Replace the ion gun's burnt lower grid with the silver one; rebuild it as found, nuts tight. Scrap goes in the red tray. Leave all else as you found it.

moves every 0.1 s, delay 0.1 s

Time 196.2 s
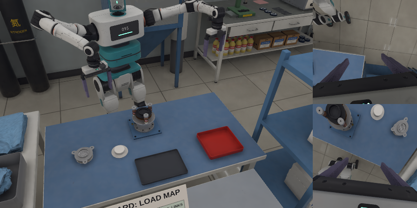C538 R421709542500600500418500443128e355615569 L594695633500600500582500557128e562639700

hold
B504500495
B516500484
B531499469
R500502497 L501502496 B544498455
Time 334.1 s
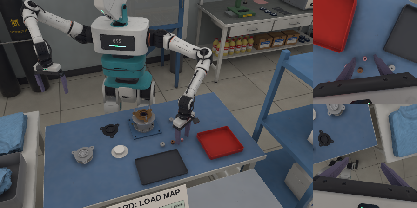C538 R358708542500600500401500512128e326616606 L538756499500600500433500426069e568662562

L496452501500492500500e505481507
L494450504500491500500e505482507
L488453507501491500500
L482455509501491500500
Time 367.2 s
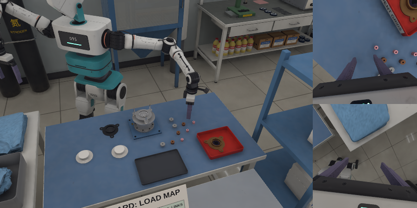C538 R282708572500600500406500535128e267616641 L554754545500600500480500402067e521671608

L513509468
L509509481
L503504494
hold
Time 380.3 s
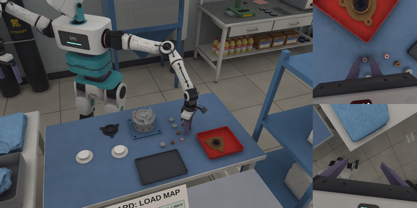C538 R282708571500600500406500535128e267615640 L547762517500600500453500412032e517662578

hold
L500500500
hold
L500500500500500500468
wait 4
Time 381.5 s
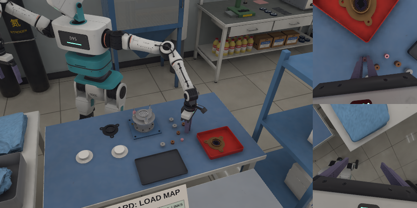C538 R282708571500600500406500535128e267615640 L547761517500600500453500412015e518662579

L499469500500503501500
L497456500500506501500
L495450500500507500500
L492450500501507500500
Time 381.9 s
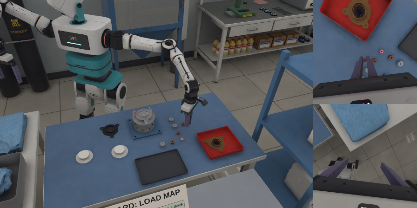C538 R282708572500600500406500535128e267615640 L546743517500600499447499415015e520661587

L486451500501507500500
L479455499501507500500
L469463498501507500500
L460473497501507500500
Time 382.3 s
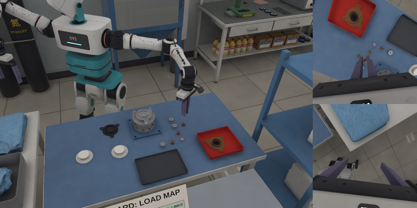C538 R282708572500600500406500535128e267615640 L537723517500600500438500421015e521661590

L453485497500507501500e500504501
L449496497500507501500
L448500497501507501500
L447500497501508501500
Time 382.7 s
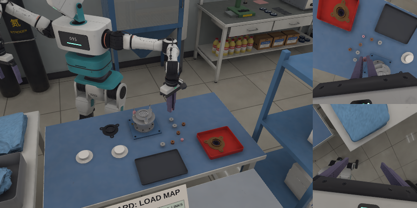C538 R282708572500600500406500535128e267616641 L516719515501600500430501428015e520661590

L448500497500508501500
L449502497500507501500
L453507497500506501500
L461513497500506501500
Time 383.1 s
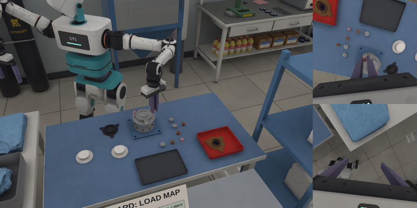C538 R282708572500600500406500535128e267616641 L493721514501600500423501437015e519660584

L477514498500504501500
L493512500
L500507500
L501503500
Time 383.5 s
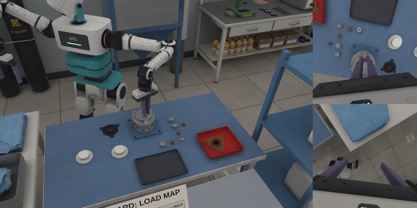C538 R282708572500600500406500535128e267616641 L488726513500600500421500439015e519660582

hold
hold
L500500500
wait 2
L500501500
L500503500
L500505500
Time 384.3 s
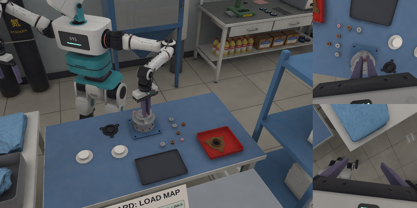C538 R282708572500600500406500535128e267616641 L488726513500600500421500439015e519660582

L500506500
L500506500
L500505500
L500505500
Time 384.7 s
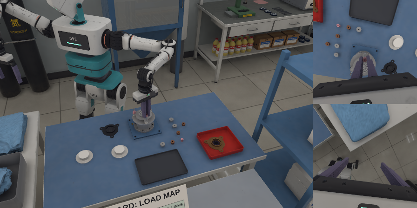C538 R282708572500600500406500535128e267616641 L488729513500600500421500439015e519660582

L500506500
hold
L500504500
hold
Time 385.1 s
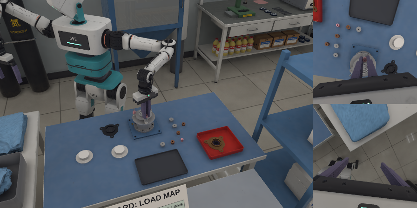C538 R282709572500600500406500535128e267616641 L488730513500600500421500439015e519660582

hold
L500501500
L500499500
L500500499
L500502499
L500503500
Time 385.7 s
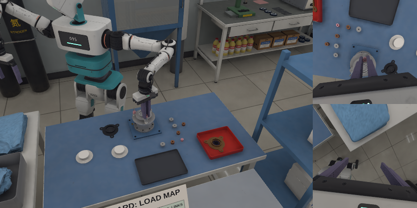C538 R282708572500600500406500535128e267616641 L488730513500600500421500439015e519660582

L500504500
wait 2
L500501501
L500499501
L500500501
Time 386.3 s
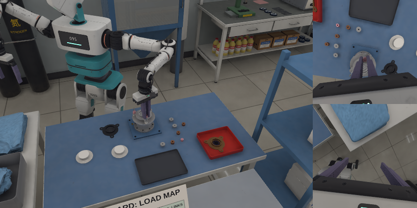C538 R282709572500600500406500535128e267616641 L487730513500600500421500439015e519660582

L499501500
L500503500
L500504500
hold
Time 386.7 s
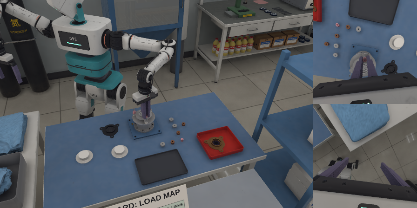C538 R282708572500600500406500535128e267616641 L487731513500600500421500439015e519660582

hold
hold
L500504500
L500509500
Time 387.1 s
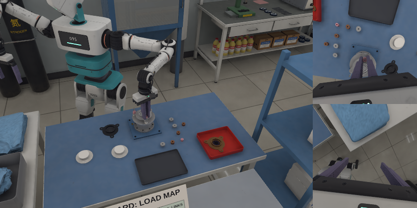C538 R282708572500600500406500535128e267616641 L487732514500600500421500439015e519660582

L500511500
L500510500
L500508500
L500506500
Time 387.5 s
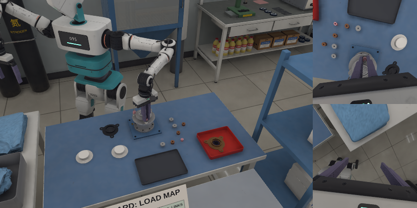C538 R282708572500600500406500535128e267616641 L487736514500600500421500439015e519660581

L500503500
L500501500
hold
hold
L500501500500500500517
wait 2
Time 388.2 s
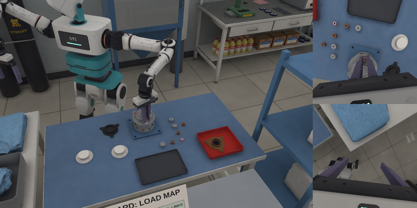C538 R282708572500600500406500535128e267616641 L487737514500600500421500439017e519660581

hold
L500490500
L500472500
L508465497500498500500e500502502
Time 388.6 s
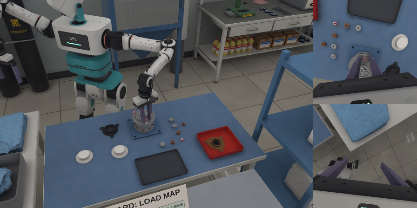C538 R282708571500600500406500535128e267616641 L487733514500600500421500439032e519660582

L524471493500495500500e499503502
L538482489500493500500e499501501
L545493487501493500500e500499500
L548499486500493500500e499499496
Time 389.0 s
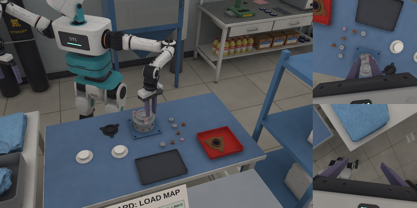C538 R282708571500600500406500535128e267616641 L499722510500600500426500433032e519660582

L548500485500493499500e498499493
L548502485500493499500e497499489
L548506485500492499500
L545515487500492499500
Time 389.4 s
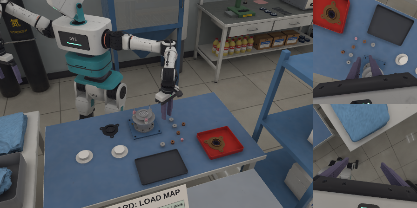C538 R282709572500600500406500535128e267616641 L521723504499600501433500425032e517660577

L538528489499493499500
L529539491499493499500
L520545493499493498500
L512548495499493498500
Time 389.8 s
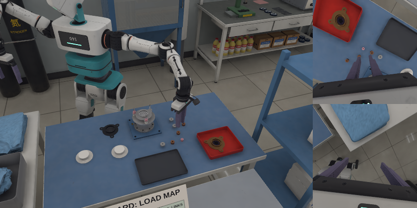C538 R282708572500600500406500535128e267616641 L536736500499600501443500418032e514660570

L506548498500493499500
L503539499500494500500
L501524500
L500511500
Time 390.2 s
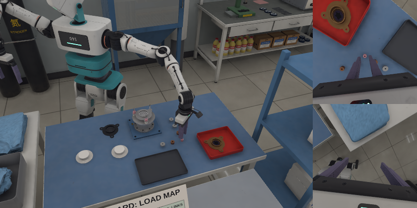C538 R282708571500600500406500535128e267616641 L538755499499600501450500413032e511664564

L500504500
L500502500
hold
hold
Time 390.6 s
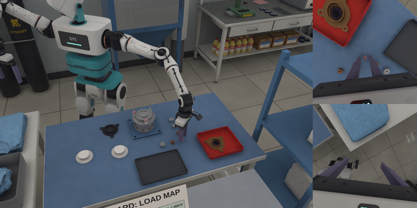C538 R282708572500600500406500535128e267616641 L538757499500600500450500413032e511664564

hold
L500505500
L500509500
L500511500
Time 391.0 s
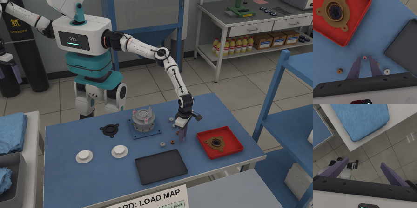C538 R282708572500600500406500535128e267616641 L538759499500600500450500413032e510665563

L500511500
L500507500e497498496
L500503500e498496498
Le499498500
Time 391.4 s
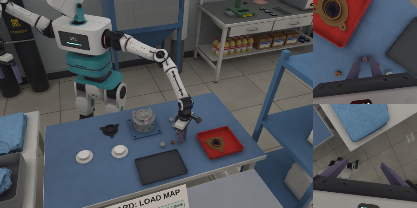C538 R282708571500600500406500535128e267615641 L538762499500600500450500413032e509665561

hold
L500500500
hold
L500500500500500500468
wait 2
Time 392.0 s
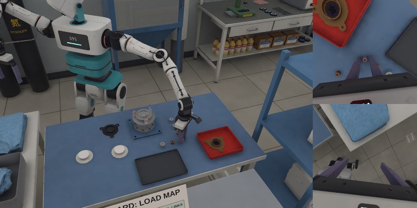C538 R282708572500600500406500535128e267615641 L538762499500600500450500413032e509665561

hold
hold
hold
L500499500
L500492500
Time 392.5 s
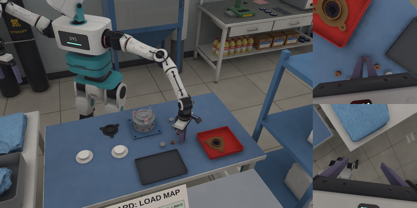C538 R282708572500600500406500535128e267615641 L538762499500600500450500413014e509665561

L500483500500499500500
L499468500500493500500
L498456501500487500500
L496451504500484500500
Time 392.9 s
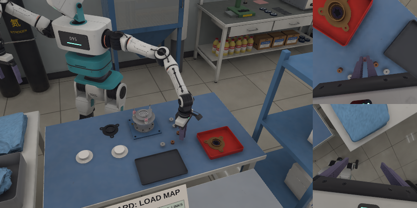C538 R282708571500600500406500535128e267615641 L538751499500600500457500410014e513661567

L493450506500483500500
L489451509501483500500
L485455513501483501500
L477463520501483501500
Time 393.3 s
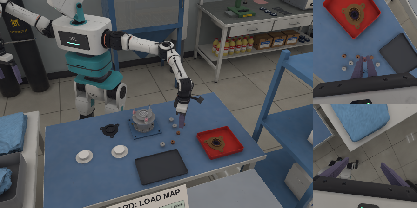C538 R282708572500600500406500535128e267615641 L534730502500600499481500402014e517659577

L469473526501483500500
L464485530501483500500e507507530
L461495533501483501500e506510529
L460500534501483502500
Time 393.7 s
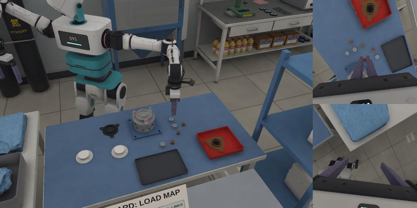C538 R282709572500600500406500535128e267616641 L521719513502600499507499400014e521662590

L459501534501483502500
L459501534501483501500
L460502533501483501500
L463508531501484502500
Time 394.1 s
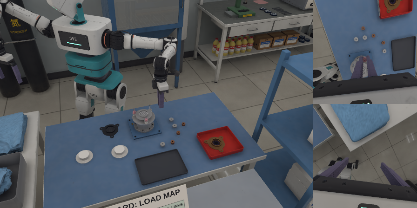C538 R282708572500600500406500535128e267616641 L503719528502600499533498406014e522664601

L468514526501485502500e500505516
L481515516501491501500
L493512505
L499508501501500501500
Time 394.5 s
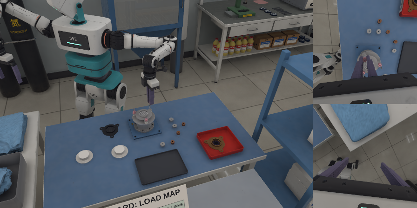C538 R282708572500600500406500535128e267615641 L493724537501600499549499413014e521665606

L500504500
hold
hold
L499502500
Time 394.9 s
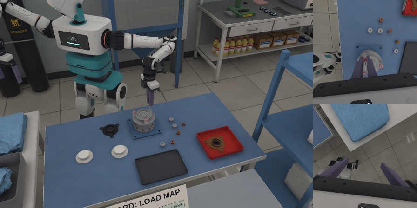C538 R282708572500600500406500535128e267616641 L493726537500600500548500412014e521665606

L499503500
L500504500
L500506500
L500506500
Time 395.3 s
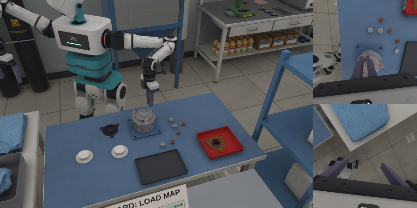C538 R282708572500600500406500535128e267616641 L492728537500600500548500412014e522664606

L500505500
L500506500
L500506500
L500504500
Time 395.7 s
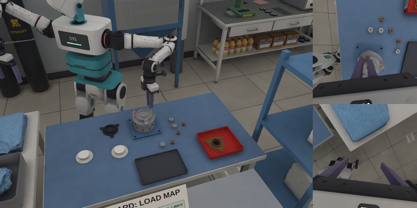C538 R282708572500600500406500535128e267615641 L492730537500600500548500412014e522664606

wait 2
L500501500
L500499501
L500500501
L500502500
